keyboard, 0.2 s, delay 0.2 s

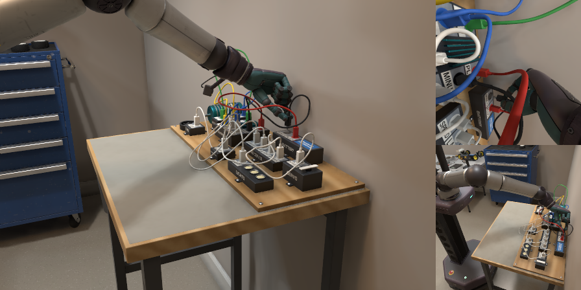R 163 277 972, 55 68 -49, 67 0 74, 1, tips 16 35 125, 16 57 126, 7 45 62, -10 43 56, -22 42 51. Base. Camera 1190, -1 34 94, 100 2 0

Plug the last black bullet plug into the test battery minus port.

> a1 f4 x1
